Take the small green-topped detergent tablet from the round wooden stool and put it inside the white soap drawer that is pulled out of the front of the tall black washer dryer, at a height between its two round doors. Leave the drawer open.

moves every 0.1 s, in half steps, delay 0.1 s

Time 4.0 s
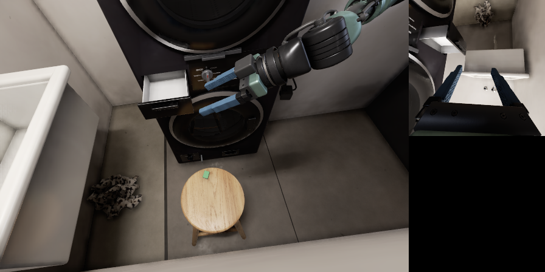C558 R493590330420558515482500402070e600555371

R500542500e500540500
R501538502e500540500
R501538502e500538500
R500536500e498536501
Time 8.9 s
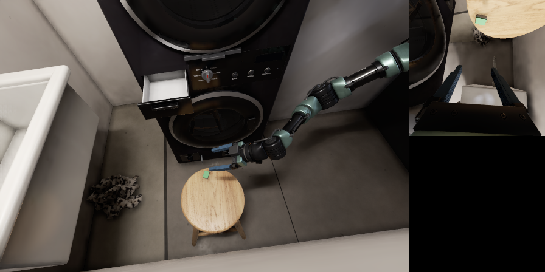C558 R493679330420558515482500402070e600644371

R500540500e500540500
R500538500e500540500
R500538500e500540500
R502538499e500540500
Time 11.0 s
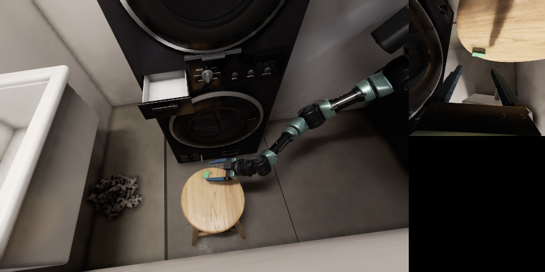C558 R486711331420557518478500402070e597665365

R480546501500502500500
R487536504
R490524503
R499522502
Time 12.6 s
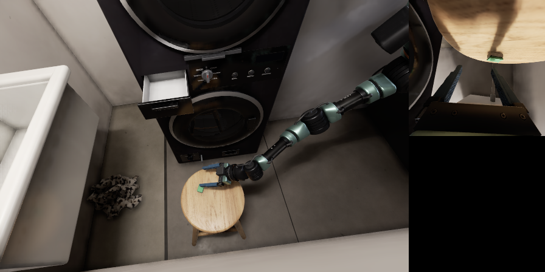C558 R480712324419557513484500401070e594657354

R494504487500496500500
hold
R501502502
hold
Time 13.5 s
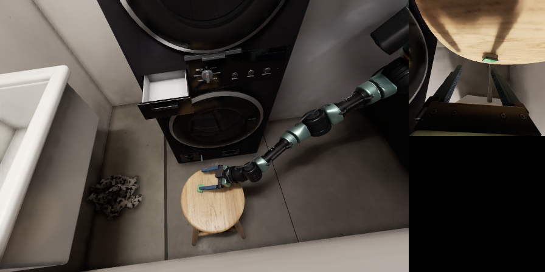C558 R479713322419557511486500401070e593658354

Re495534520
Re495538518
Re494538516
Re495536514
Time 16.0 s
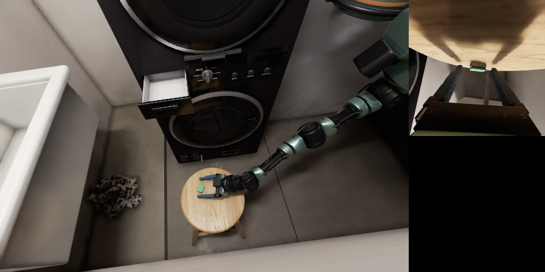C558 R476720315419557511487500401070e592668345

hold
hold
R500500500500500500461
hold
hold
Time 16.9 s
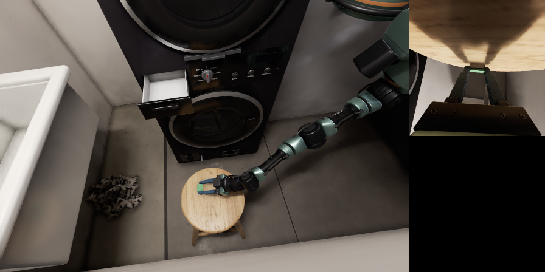C558 R476720315419557511487500401036e592668345

R500500500500500500495
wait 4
R500498500
R500488500e499488498
R500476500e499474498
R500464500e499462498
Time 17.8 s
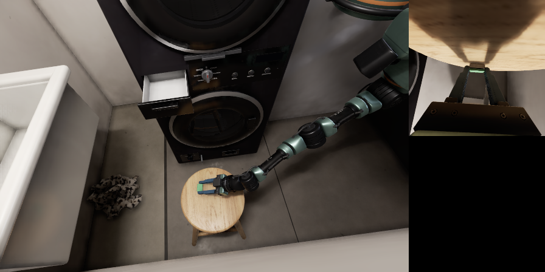C558 R476718315419557511487500401036e592665345

R500456500e499458502
R500446500e497462511
R500448500e497464511
R501460502e499462502
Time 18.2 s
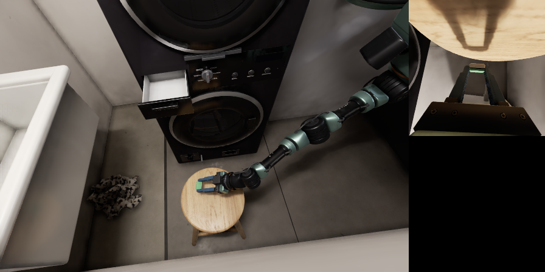C558 R476708315419557511487500401036e591656347

R500460500e500460500
R500460500e500460500
R501460502e500460500
R500458500e500458500
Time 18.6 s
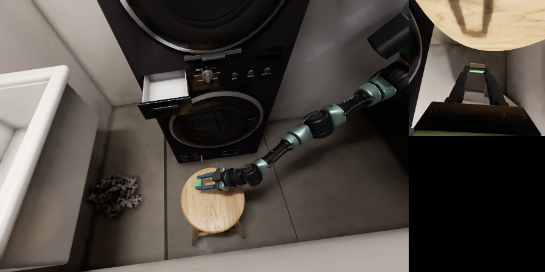C558 R476699315419557511487500401036e591647347

R500458500e500458500
R500458500e500458500
R500460500e500458500
R500462500e499458498
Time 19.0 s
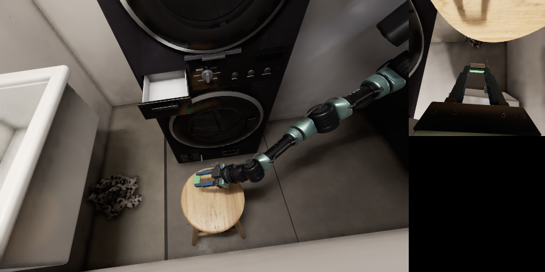C558 R476689315419557511487500401036e591638347

R500462500e501460498
R500462500e501458496
R500470500e503454489
R500482500e502468491
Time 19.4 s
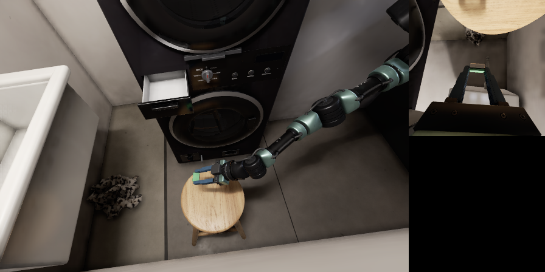C558 R476681315419557511487500401036e592628345

Re501488496
hold
hold
hold
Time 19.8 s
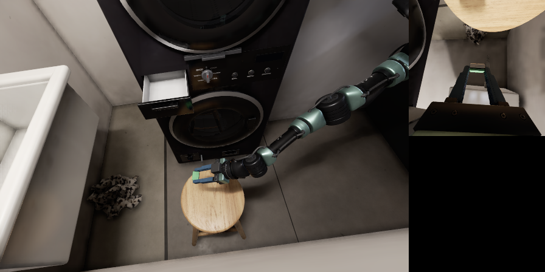C558 R476680315419557511487500401036e592627345

R498478501
R499454504
R499436511
R498424515
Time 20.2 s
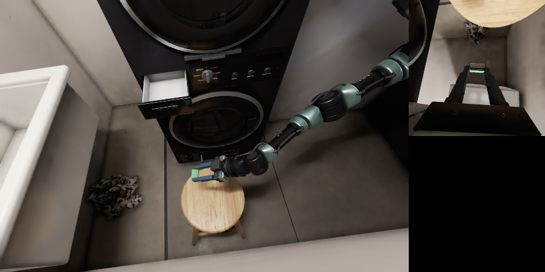C558 R476671316419557511487500401036e590628351

R495410520
R493402527500498500500
R492402529
R490402532
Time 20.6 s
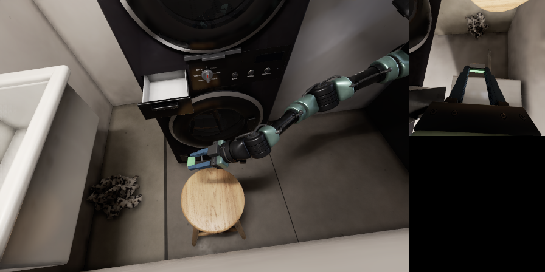C558 R475651322419557510488500401036e587625359

R491404536500498500500e483460530
R489404542
R489408549
R488412553500498500500
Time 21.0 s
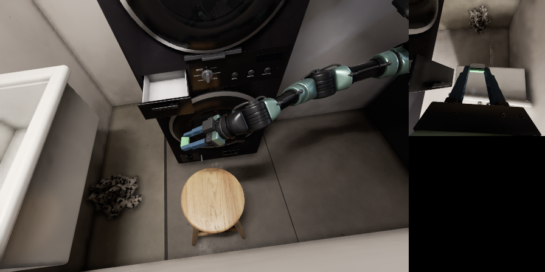C558 R472630331419557509489500401036e584616365

R484418561
R480426570
R478436577
R475448584
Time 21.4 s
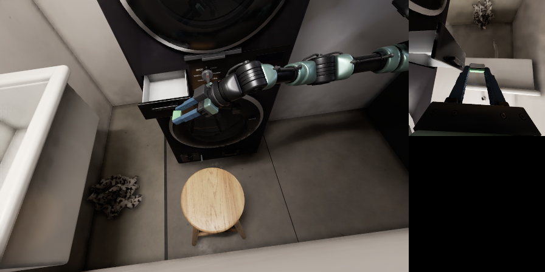C558 R468613346419558508490500401036e583606371

R473466590
R472484593501498502500
R471508583
R475526567
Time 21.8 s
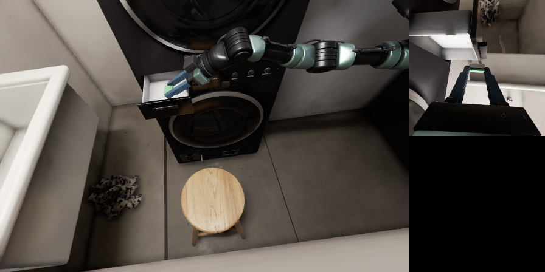C558 R462610365418557507491500400036e583601376

R480532547
R486530531
R494518514
hold
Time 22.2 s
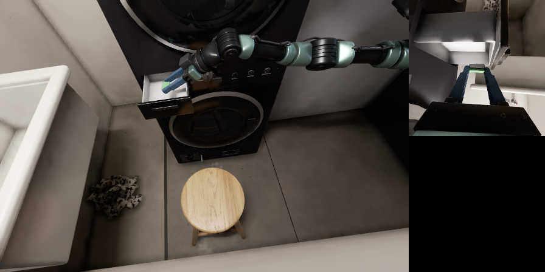C558 R459616373418557507491500400036e583601377

hold
hold
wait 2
R496510507499498498500
R494522514499496498500
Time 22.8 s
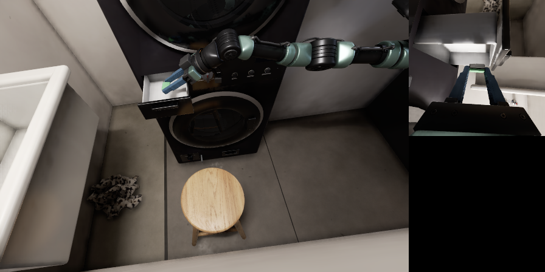C558 R459616373418557507491500400036e583600377

R490540517500492500500
R486554518500490500500
R489552511
R492538502500496500500
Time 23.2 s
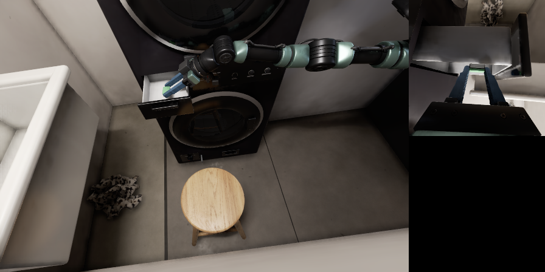C558 R456626377418558502497500400036e583602377

R496528499
R496520499
R498514501
R500508500
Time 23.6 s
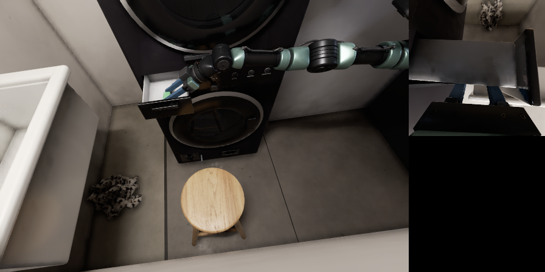C558 R455631376418558501498500400036e582601375

hold
hold
hold
R500500500500500500512
hold
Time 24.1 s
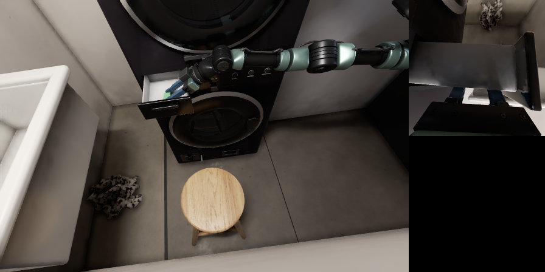C558 R455632377418558502498500400036e582601375

hold
hold
R500494500
R500482500
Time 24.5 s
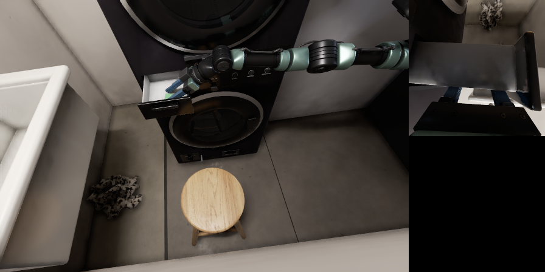C558 R455632377418558502498500400048e582601375

R501464498
R505446496e504484507
R510432491
R513420486
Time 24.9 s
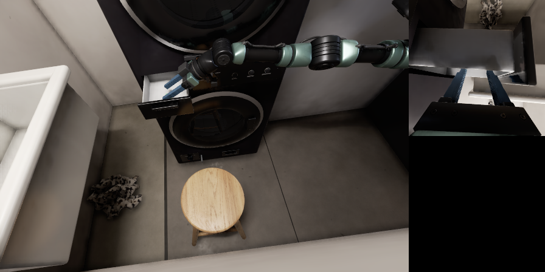C558 R456623376418558502498500400048e583597376

R516412477
R521412469
R520422467500500500532
R518434468
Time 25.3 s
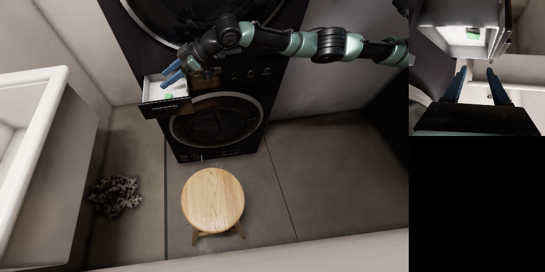C558 R460604371418558502498500400048e584590375

R515450473
R513464480
R508478485
hold
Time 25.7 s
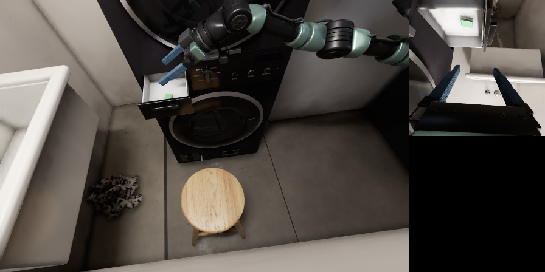C558 R463594365418558502498500400080e584586373

hold
hold
hold
R500500500
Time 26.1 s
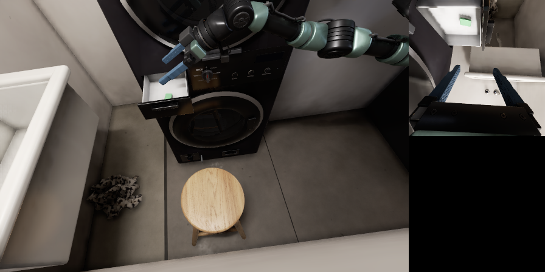C558 R463593365418558502498500400080e584586373

hold
hold
hold
hold
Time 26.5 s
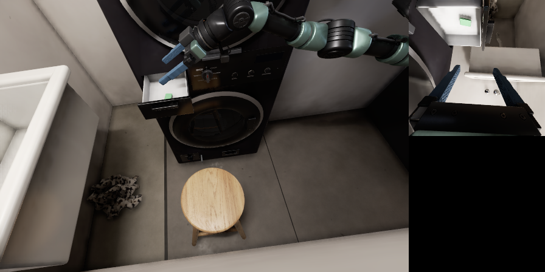C558 R463593365418558502498500400080e584586373

hold
hold
hold
hold
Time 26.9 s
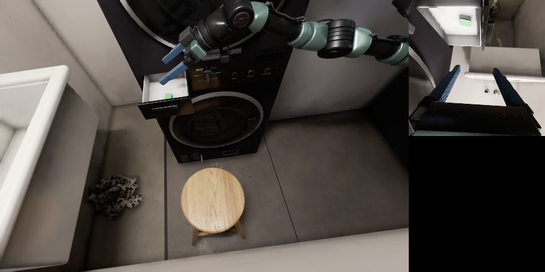C558 R463593365418558502498500400080e584586373

done
